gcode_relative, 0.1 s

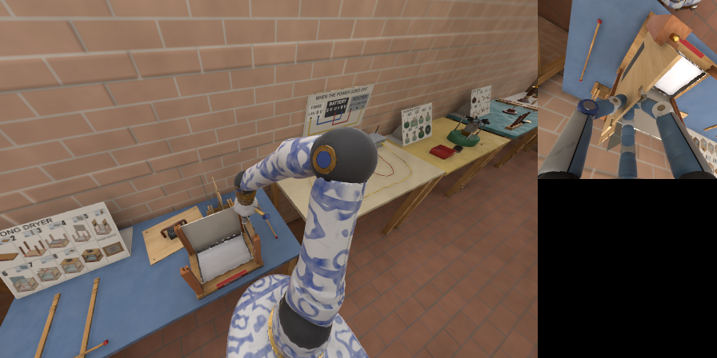R 460 -13 1000, 24 0 -97, -1 100 0, 0, tips 0 -9 146, 5 4 146, -5 4 145. Base. Camera 14 112 1616, 66 -35 -67, -47 -88 0

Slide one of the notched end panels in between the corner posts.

G91 G1 X0.2 Y-0.1 Z-9.9 A0.0 B0.0 C0.0 S37.2
